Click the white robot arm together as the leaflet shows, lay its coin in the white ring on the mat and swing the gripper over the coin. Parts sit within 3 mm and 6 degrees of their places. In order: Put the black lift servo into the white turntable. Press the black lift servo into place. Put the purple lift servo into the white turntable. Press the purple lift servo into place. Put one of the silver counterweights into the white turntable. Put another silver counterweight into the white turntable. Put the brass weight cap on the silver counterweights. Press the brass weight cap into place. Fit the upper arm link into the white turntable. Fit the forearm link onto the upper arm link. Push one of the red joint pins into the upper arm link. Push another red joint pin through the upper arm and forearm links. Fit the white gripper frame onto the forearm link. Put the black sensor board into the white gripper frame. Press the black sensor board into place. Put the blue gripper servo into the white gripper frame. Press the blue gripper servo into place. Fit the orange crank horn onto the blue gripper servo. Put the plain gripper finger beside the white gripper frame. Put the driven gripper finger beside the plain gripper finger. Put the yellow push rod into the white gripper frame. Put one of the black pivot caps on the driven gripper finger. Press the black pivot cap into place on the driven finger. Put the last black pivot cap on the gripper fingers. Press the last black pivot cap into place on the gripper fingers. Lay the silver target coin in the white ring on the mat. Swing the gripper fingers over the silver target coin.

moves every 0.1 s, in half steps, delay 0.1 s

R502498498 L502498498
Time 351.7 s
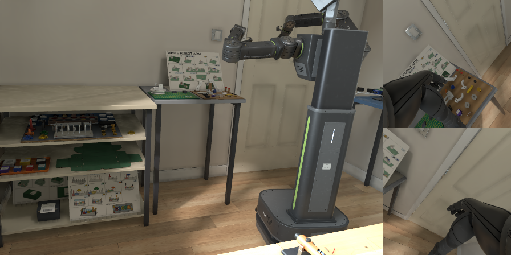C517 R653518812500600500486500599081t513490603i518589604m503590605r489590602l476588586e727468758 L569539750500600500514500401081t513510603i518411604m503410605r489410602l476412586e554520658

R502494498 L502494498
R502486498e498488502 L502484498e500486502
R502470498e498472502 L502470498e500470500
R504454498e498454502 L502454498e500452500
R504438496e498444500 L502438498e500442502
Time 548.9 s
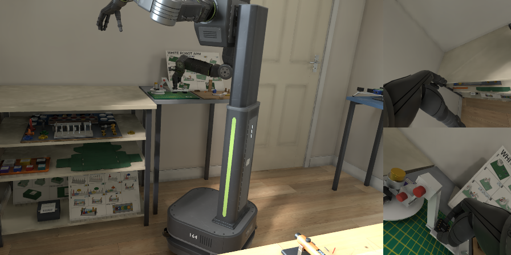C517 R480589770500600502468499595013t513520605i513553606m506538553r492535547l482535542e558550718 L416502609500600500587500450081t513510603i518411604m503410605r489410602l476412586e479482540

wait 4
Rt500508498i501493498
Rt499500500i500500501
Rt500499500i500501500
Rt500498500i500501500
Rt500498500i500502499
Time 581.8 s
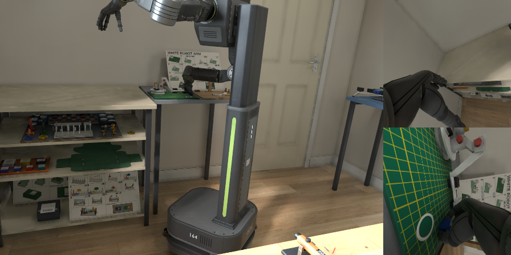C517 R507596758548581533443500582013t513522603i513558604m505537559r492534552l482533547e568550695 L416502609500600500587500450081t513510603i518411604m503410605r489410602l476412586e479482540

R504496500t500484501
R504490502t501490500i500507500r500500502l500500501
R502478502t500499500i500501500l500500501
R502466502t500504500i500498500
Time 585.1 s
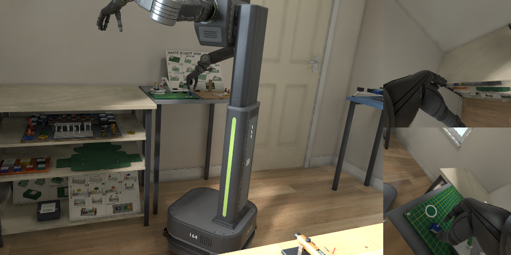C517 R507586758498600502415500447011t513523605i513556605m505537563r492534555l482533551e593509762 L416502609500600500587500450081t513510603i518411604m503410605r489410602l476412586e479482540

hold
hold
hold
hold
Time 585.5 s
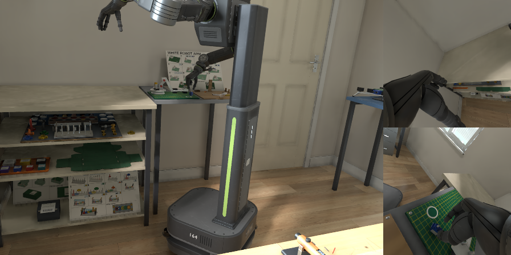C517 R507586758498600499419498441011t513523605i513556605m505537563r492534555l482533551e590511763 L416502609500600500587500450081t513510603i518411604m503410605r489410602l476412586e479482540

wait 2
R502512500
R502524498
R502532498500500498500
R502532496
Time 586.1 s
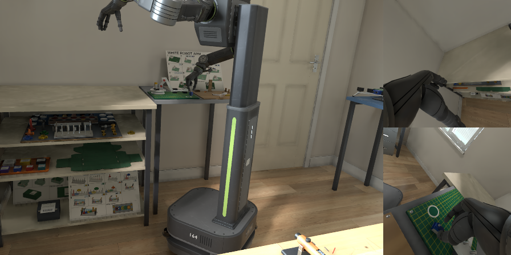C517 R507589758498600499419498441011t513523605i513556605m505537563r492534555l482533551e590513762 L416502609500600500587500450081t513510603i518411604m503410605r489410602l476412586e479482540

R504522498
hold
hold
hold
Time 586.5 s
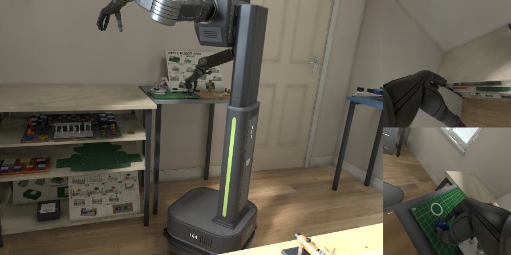C517 R507592758499600499419499441011t513523605i513556605m505537563r492534555l482533551e589515761 L416502609500600500587500450081t513510603i518411604m503410605r489410602l476412586e479482540

hold
Rt500506500i500496500
hold
Rt500506500i500496500
Rt500505500i500495500
Rt499505500
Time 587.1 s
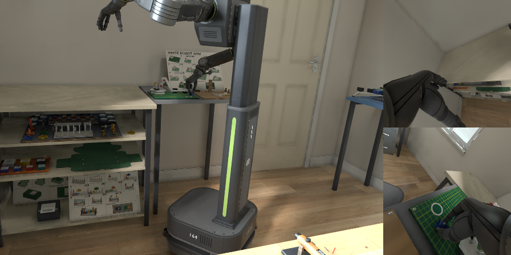C517 R507592758499600499419499441004t513528605i513552605m505537563r492534555l482533551e589515761 L416502609500600500587500450081t513510603i518411604m503410605r489410602l476412586e479482540

Rt500501500i500499500
Rt501506498i501495498m500500499r500500499l500500499
Rt501510496i501491496m500500497r500500497l500500498
Rl501500498
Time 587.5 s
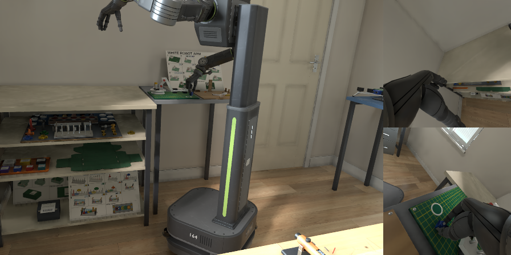C517 R507592758499600499419499441002t513529605i513551606m505537563r492534555l482533550e589515761 L416502609500600500587500450081t513510603i518411604m503410605r489410602l476412586e479482540

Rt501510497i502491497m500500497l501500498
Rm500500497r500500498l501500498
Rr500500498l500500498
Rm500500497r500500498l500500498
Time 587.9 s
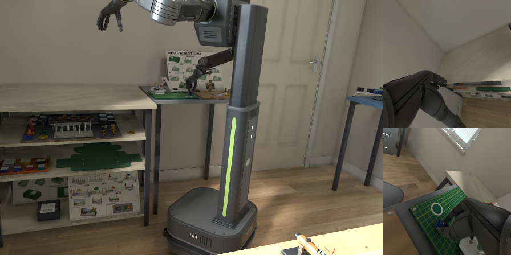C517 R507592758499600499419499441001t513530604i514551605m506537559r492534552l483533548e589515761 L416502609500600500587500450081t513510603i518411604m503410605r489410602l476412586e479482540

hold
Ri501490497m500500497r499500498l500500498
R502492500500504502500
R502480500500510502500
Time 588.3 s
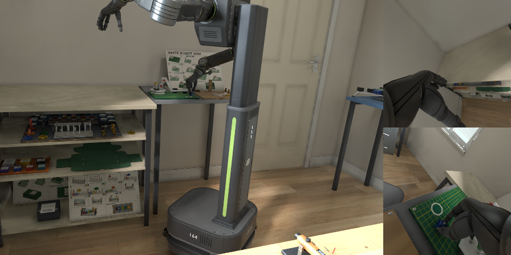C517 R507592758499600499419499441001t513531605i514551605m506537555r492534550l482533545e589515761 L416502609500600500587500450081t513510603i518411604m503410605r489410602l476412586e479482540

R502468502502524502500m500501498r500501498l500501499
R498462504502542504500
R493460507503558508500
R487464507503566510500
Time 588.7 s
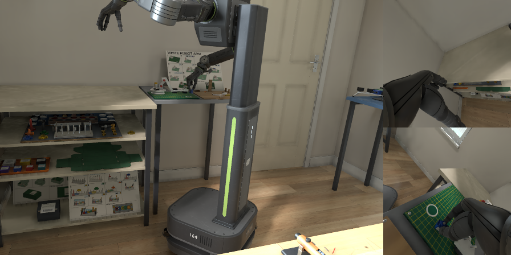C517 R507588759498600500412498453001t513530605i514550605m506538553r492535548l482534544e592512762 L416502609500600500587500450081t513510603i518411604m503410605r489410602l476412586e479482540

R481468506505568513500r500501499l500501499
R475474508505570513500
R473480509507572511500
R475484514509574509500
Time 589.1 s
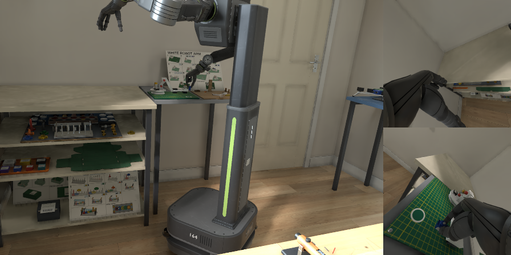C517 R504583760493600504401494487001t513530605i514550605m506538553r492536547l482535543e597510760 L416502609500600500587500450081t513510603i518411604m503410605r489410602l476412586e479482540

R476488518509576507500
R476492520511576507500
R476496520512576505500
R474498518512576503500
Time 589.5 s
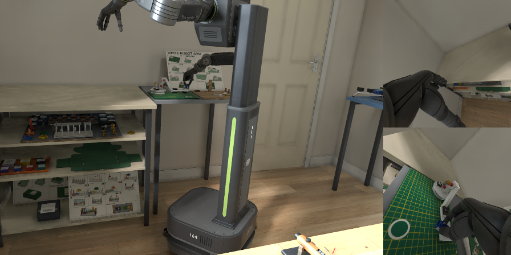C517 R499581763492599511404489525001t513530605i514550605m506538553r492536547l482535543e599526744 L416502609500600500587500450081t513510603i518411604m503410605r489410602l476412586e479482540

R472500515512576501500
R470502515512574501500
R468502515512574499500
R466504515512574499500
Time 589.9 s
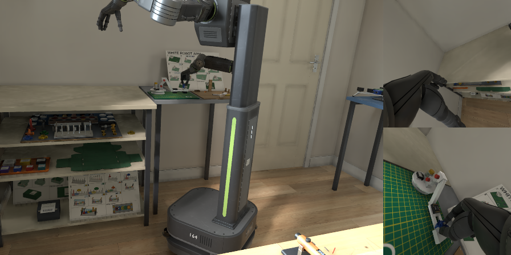C517 R495581766497598520421486560001t513530605i514550605m506538553r492536547l482535543e589542725 L416502609500600500587500450081t513510603i518411604m503410605r489410602l476412586e479482540

R464506515510574497500e384542435
R462508516510572497500e382530455
R464512515510562497500e392518472
R473516509508546497500
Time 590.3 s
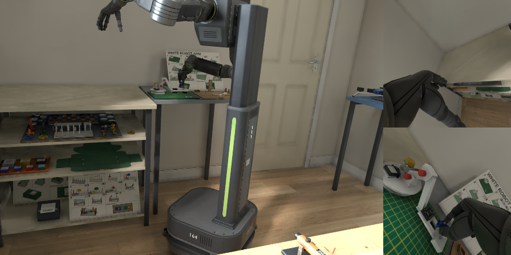C517 R490582769507597524450482585001t513530605i514550605m506538553r492536547l482535543e572550713 L416502608500600500587500450081t513510603i518411604m503410605r489410602l476412586e479482540

R484516504506528497500
R494510501502514498500
hold
hold
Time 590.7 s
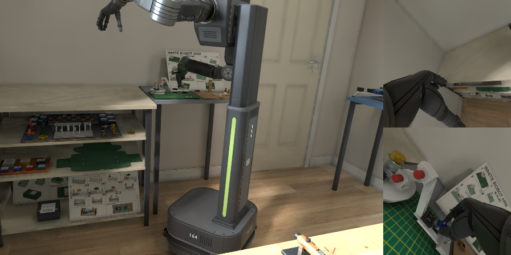C517 R487584770512596526464480591001t513530605i514550605m506538553r492536547l482535543e562551710 L416502609500600500587500450081t513510603i518411604m503410605r489410602l476412586e479482540

hold
hold
hold
hold
hold
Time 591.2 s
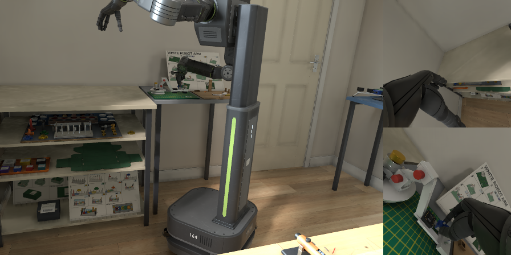C517 R487585770512596525464480591001t513530605i514550605m506538553r492536547l482535543e561551710 L416502609500600500587500450081t513510603i518411604m503410605r489410602l476412586e479482540

R504502500502504500500
R504504502
R502506502502506500500
R502506502502506502500
R502508502502506502500t502509497i501491497r500501500
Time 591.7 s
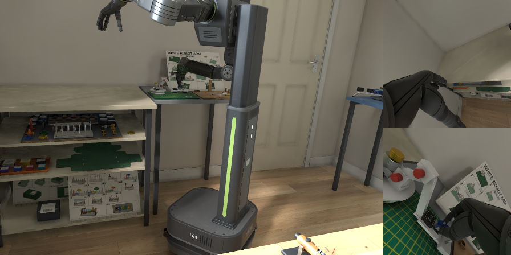C517 R487585770513596526466479592001t513530605i514550605m506538553r492536547l482535543e561551709 L416502609500600500587500450081t513510603i518411604m503410605r489410602l476412586e479482540

R504508500
R504506498
R504504496
R500502498492502497500
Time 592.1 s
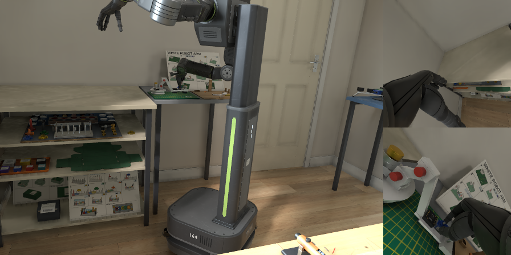C517 R487586770513596526469479592001t514530605i513550605m506538553r492536547l482535543e560551709 L416502609500600500587500450081t513510603i518411604m503410605r489410602l476412586e479482540

R498502502484504494500
R497502508476504494500
R497502510474504498500
R501504510473504505500
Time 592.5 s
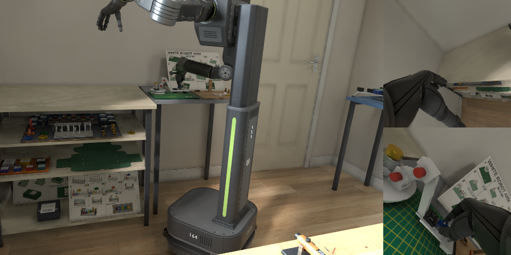C517 R487587770515597519470487594001t513530605i513550605m506538553r492536547l482535543e558551709 L416502608500600500587500450081t513510603i518411604m503410605r489410602l476412586e479482540

R505506511475502514500
R507508509480502520500
R509510507486500523500
R510514505490500521500
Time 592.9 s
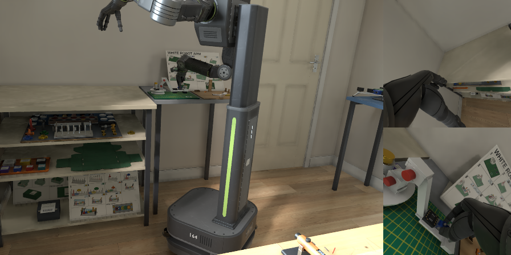C517 R487587771509599506472496596002t513530605i513550605m506538553r492536547l482535543e557551710 L416502608500600500587500450081t513510603i518411604m503410605r489410602l476412586e479482540

R508516505492500517500
R506514505
R506510503
R504508500500500504500
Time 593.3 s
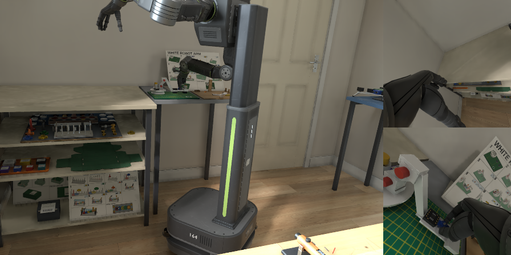C517 R488589772501600502472498596002t513530605i513550605m506538553r492536547l482535543e560551710 L416502609500600500587500450081t513510603i518411604m503410605r489410602l476412586e479482540

R504506500
hold
hold
R502500502
hold
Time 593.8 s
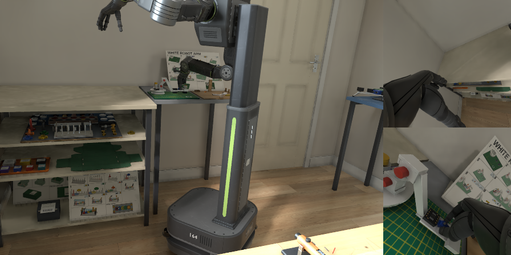C517 R488590771499600502472498596001t513530604i513550605m506538553r492536547l482535543e560551710 L416502608500600500587500450081t513510603i518411604m503410605r489410602l476412586e479482540

hold
hold
hold
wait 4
Rt501505499i501496499
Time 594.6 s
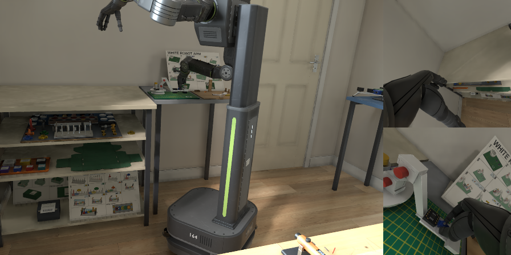C517 R488590772499600502472498596001t513530605i513550605m506538553r492536547l482535543e560551710 L416502609500600500587500450081t513510603i518411604m503410605r489410602l476412586e479482540

Rt499500500i500499500
Rt500499500i500501500
Rt500498500i499502500
Rt501497500i500502500
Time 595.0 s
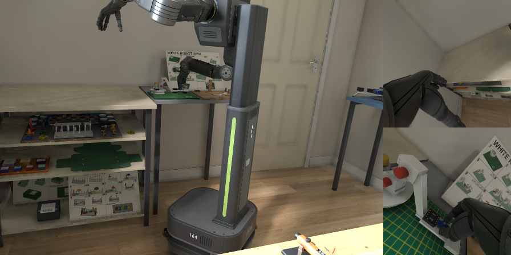C517 R488589772499600502472498596003t513529605i513552605m506538553r492536547l482535543e560551710 L416502609500600500587500450081t513510603i518411604m503410605r489410602l476412586e479482540

Rt500497500
hold
Rt500497500i500499499
hold
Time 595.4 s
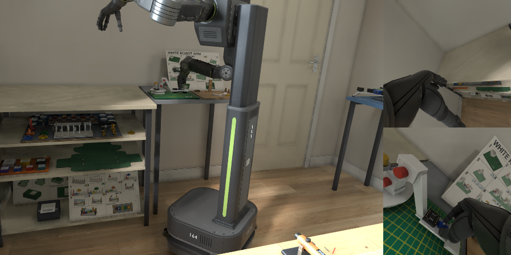C517 R488590772499600502472498596005t513528604i513553605m506538553r492536547l482535543e560551710 L416502609500600500587500450081t513510603i518411604m503410605r489410602l476412586e479482540

R504500500i500499500
R504492500
R504476502
R505472509t500498501m500500501r500499501l500500501
R504482518t500499500i500501500m500500503r500500503l500499503
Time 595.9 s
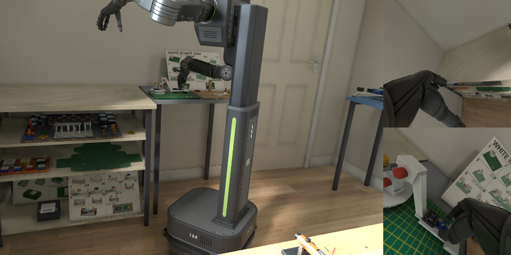C517 R488589772499600502472498596007t513526604i513552605m506538553r492536547l482535543e560551710 L416502609500600500587500450081t513510603i518411604m503410605r489410602l476412586e479482540

R506496523m500499506r500499504
R504506522m500499503r500497504l501499504
R504512518m500499505r500498504l500500503
R503516510m500500504r500499504e507498515
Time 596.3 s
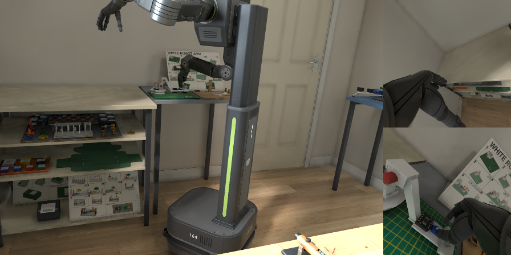C517 R488587774499600502472498596008t513525604i513553605m506537557r492535551l482534546e560551711 L416502609500600500587500450081t513510603i518411604m503410605r489410602l476412586e479482540

R503520506m500500504e510498519
R504524502l501499502e514498521
R504528502t500501500e514498519
Re514496519
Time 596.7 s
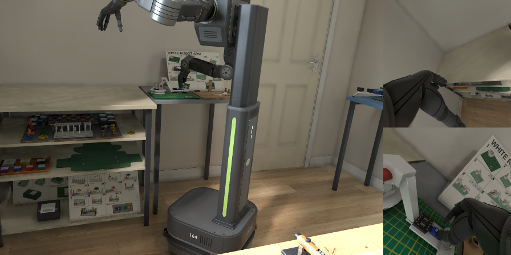C517 R488588776499600502472497596008t513524604i513553605m506537561r492534555l482534549e561551714 L416502608500600500587500450081t513510603i518411604m503410605r489410602l476412586e479482540

R504518504e516496522
R502506504t500500501e516496524
R502496504
R502490504
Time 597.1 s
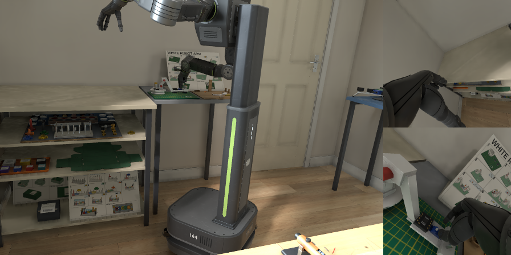C517 R489588775499600502472498596007t513525604i513553605m506537562r492534555l482533550e563550718 L416502608500600500587500450081t513510603i518411604m503410605r489410602l476412586e479482540

R502486502t499501501
hold
Ri499500500
Rt500500499
